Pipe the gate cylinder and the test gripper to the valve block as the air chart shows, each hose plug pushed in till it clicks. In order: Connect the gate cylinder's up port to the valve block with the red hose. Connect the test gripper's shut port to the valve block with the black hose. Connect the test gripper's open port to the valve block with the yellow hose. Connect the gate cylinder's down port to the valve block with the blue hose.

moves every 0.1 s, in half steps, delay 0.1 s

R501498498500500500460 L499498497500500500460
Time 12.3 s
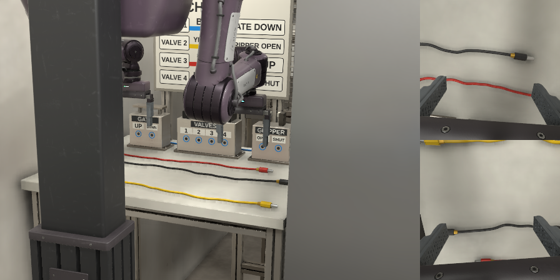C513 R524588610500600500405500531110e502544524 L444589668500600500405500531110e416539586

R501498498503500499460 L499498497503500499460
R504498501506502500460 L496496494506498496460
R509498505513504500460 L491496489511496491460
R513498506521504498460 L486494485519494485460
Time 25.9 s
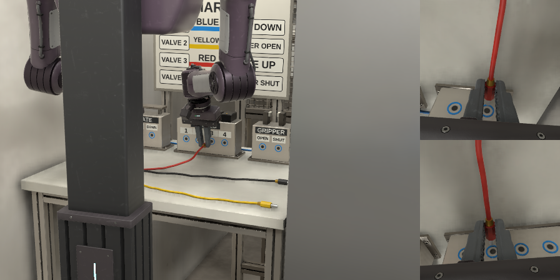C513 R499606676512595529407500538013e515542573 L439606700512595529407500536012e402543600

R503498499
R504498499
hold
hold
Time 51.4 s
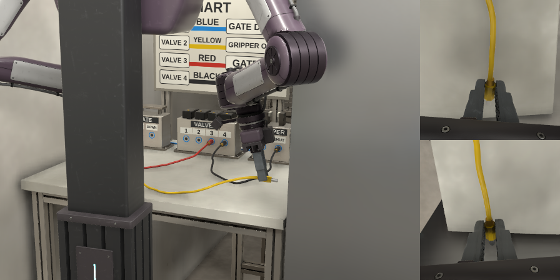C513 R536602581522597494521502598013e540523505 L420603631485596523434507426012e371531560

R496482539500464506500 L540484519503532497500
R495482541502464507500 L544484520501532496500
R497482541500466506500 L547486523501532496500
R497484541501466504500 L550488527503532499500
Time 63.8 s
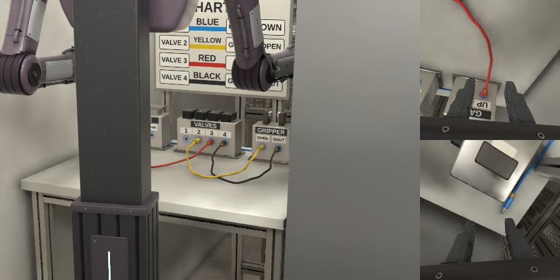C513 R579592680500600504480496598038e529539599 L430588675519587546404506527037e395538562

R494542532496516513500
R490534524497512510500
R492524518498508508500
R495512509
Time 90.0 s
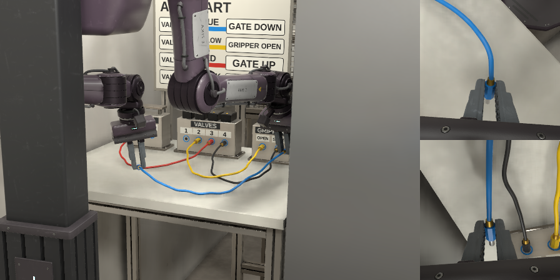C513 R557601640519593531414500551013e493544549 L456605610510599513405513473012e376544562

L496498499
hold
hold
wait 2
Re520500492
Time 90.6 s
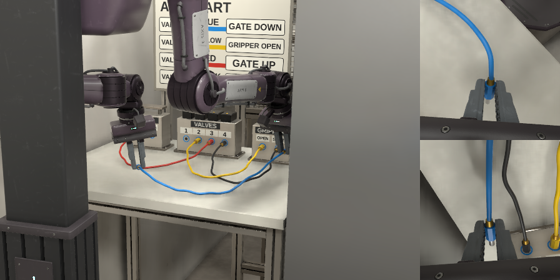C513 R557601640519593531414500551013e493544549 L456605610509599513405513473012e376544562

Re530500484
Re530498486
R492496499e520498492 L497498503
R479492502501498503500e506500496 L496498513504502499500
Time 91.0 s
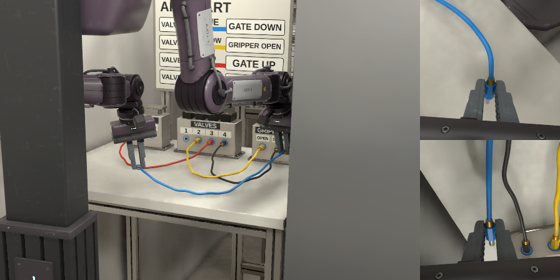C513 R557602640519593531414500551013e498544546 L456605610509599513405513473012e376544562

R459488504501496504500 L496494532509506497500
R433484506501496504500 L492490556514512494500
R413480510500494506500 L491488573519516493500
R401478513500492506500 L492486585523518493500
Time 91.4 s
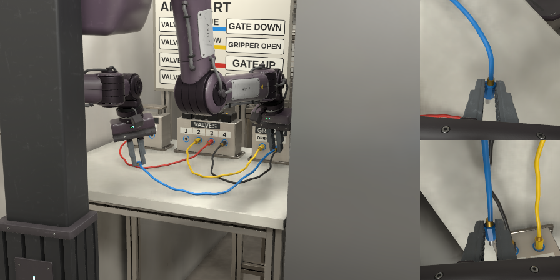C513 R548600641516593532413498550013e496544544 L455604618512598519404516479012e375544562

R400480516502494507500 L492484592525518493500
R402486523501494509500 L491484594523518493500
R402492530499494508500 L491486594521518492500
R404496539500496506500 L490488591520518492500
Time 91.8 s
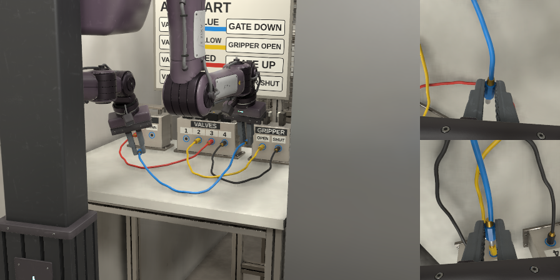C513 R527596644509594533411493545013e490545541 L454601638520592533403523496012e376544561

R407502542503496505500 L486490590515518492500
R408504544503496505500 L484492589511518493500
R409506549501496504500 L480494588506518494500
R411508549501496504500 L477498585500518494500
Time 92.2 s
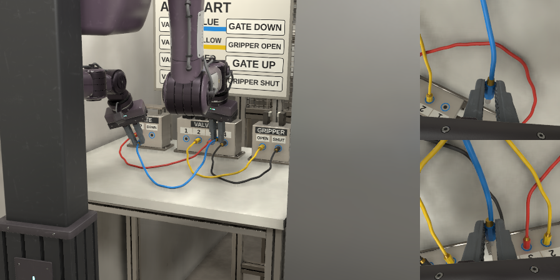C513 R506596654504594534410489542013e490544545 L451599659530587540405527512012e383544562

R411510549501496504500 L476500583496518494500
R413510550501496504500 L477504579491520495500
R420514554503496505500 L486510577489520494500
R434522561503496505500 L502520572489520496500
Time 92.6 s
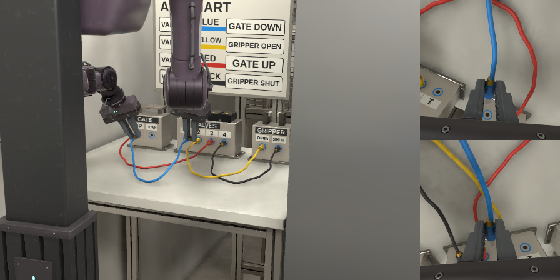C513 R487599665500594534409486539013e488543556 L446600677539586532408532525012e393543575

R457526564501496504500 L515526564489516496500
R484526558501496503500e504472573 L520522548492510498500
R503520543501498503500e517474558 L519512531496506499500
R513508525 L511502518
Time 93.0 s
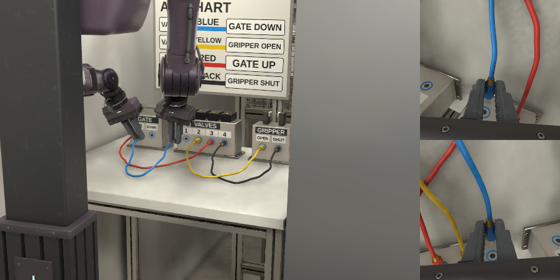C513 R476605679497594534408484537013e486538570 L448606692545587520413537533012e398537597

R509498511 L506496508
R503496503
hold
hold
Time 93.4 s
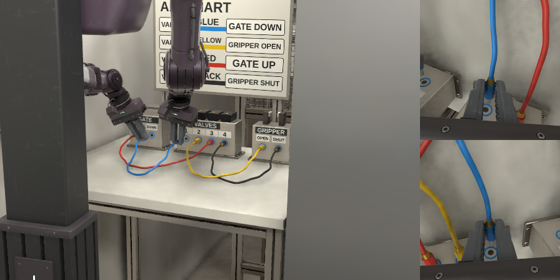C513 R478606683496594535409482537013e487536575 L450606695545587519414537534012e399535602

hold
hold
hold
R504498495 L503496497
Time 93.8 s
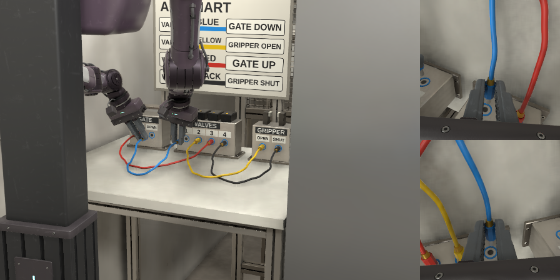C513 R478606684496594535409483537013e487535575 L450606695545587519414537533012e399535602

R506498496
hold
R501498498
L501498498
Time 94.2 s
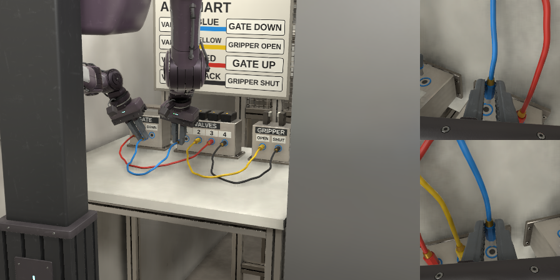C513 R479606683496594535409483537013e488535575 L450606695545587519414537534012e399535602

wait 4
R501498498 L501498498
R503498503 L504498506
R507498511 L506496513
R508498515 L509496518
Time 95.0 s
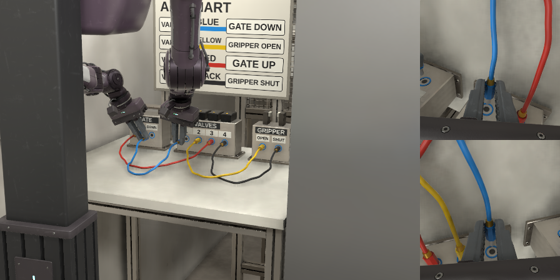C513 R479606684496594535409483537013e488535576 L451606696545587519414537534012e399534603

R510498516 L508498520
R508498515 L508496520
R508498515 L507496517
R508498515 L509496518
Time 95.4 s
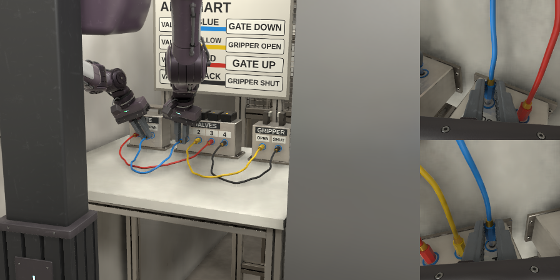C513 R481606688496594534409483537013e488532580 L452606700545587519414537533012e400530609

R507496517 L510496522
R508498520 L509496524
R509498524 L510496526
R511498525 L510496522
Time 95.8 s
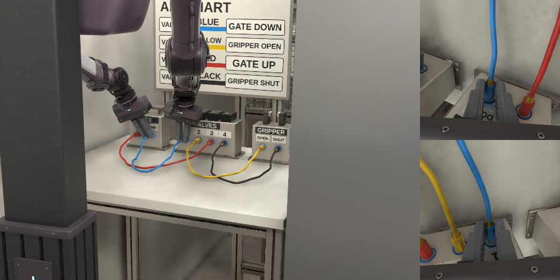C513 R482606690496594534409483537013e488529586 L453606703545588518414537534012e400525615

R512498527
R509498524504500499500 L505496512
L503496505
R506498513 L501496498
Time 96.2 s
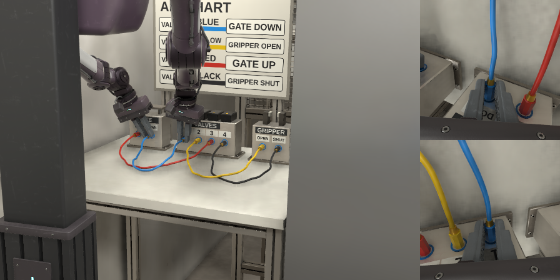C513 R482606692495594532408483536013e489526589 L454606703545588517413537533012e401524617

R504496506 L498498493
R503496499 L499498491
R500496494
R498496493
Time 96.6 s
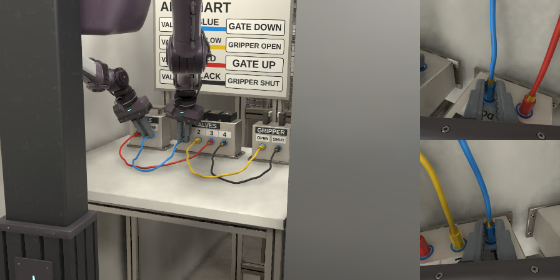C513 R482607692495594533408483536013e488528586 L454606703545587519414537534012e400528613

R498496493
hold
hold
R499496496 L499496496
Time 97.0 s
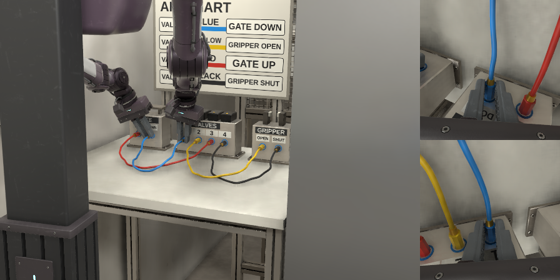C513 R482607692496594535408483536013e488530585 L454606703545587519414537534012e400528612

R501496496500500500521 L499496497500500500521
hold
hold
hold
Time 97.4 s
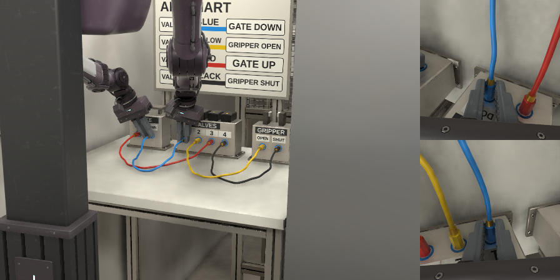C513 R482607692496594534408483536013e488529585 L454606703545587519414538534012e400528612

hold
hold
hold
R501498498
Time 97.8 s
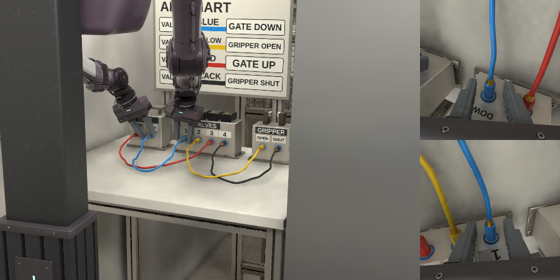C513 R482606691496594535408483536034e488529585 L453606703545587519414538534033e400528612

R501496498 L499496496
R501486492 L494486494
R501472484 L487472488
R502452467501500498500 L476450471501502504500
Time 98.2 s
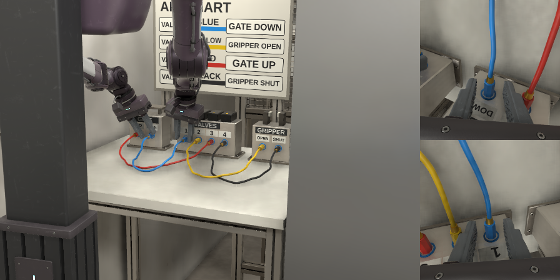C513 R482605691496594535408483536034e488530584 L452604703545587519414537533033e400529612

R506438449499500496500 L466436456505502512500
R512442428499500491500 L464438434510504520500
R515452413497500489500 L469444419512506527500
R516458404497500489500 L472450416512504529500
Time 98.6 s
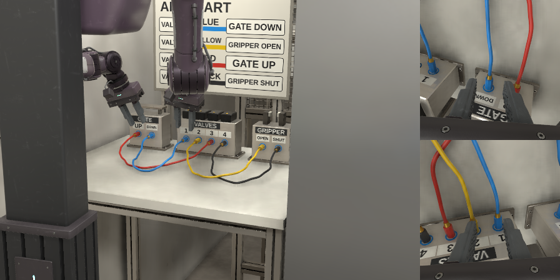C513 R484593679500594534408487536034e490538571 L445592692535591523411526537033e398537597

R517460407497500489500 L476454423512504529500
R515464413495500488500 L483468442508504521500
R515468421495500488500 L491482463505504512500
R511478440497500491500 L495492484502502507500
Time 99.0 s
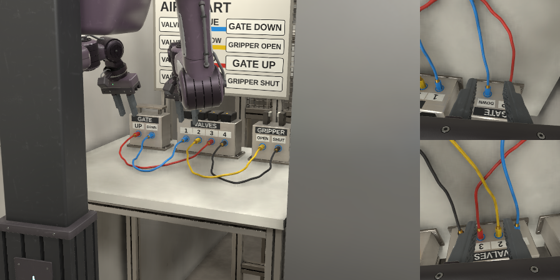C513 R487584659508594533407496536034e497543554 L441583677520594529409506540033e387543584

R508486463
R505494483499500497500
R500498494
hold
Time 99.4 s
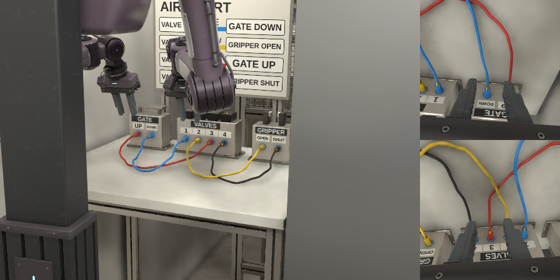C513 R489582652512594532407499536034e502543547 L440582676518594530409504541033e385543584

hold
R501498498 L499498496
hold
hold
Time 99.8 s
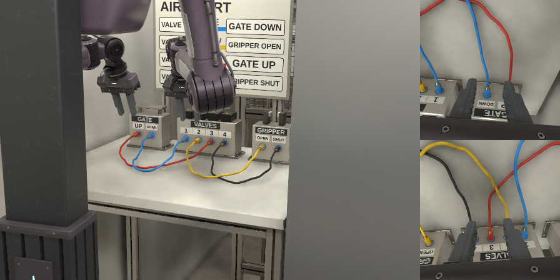C513 R489581652512594532407499536034e502543547 L440582676518594530409504541033e385543584

hold
hold
hold
hold
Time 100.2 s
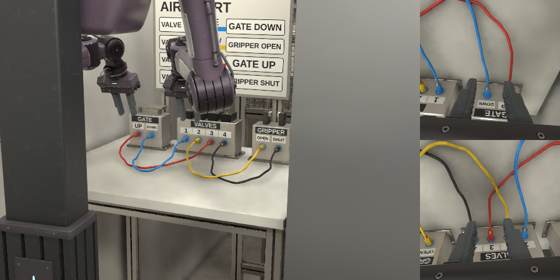C513 R489581652512594532407499536034e502543547 L440582676518594530409504541033e385543584

hold
hold
hold
hold
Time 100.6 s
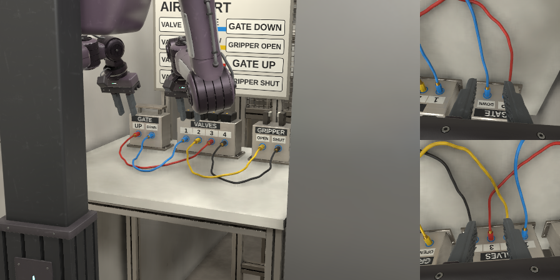C513 R489581652512594532407499536034e502543547 L440582676518594530409504541033e385543584

done
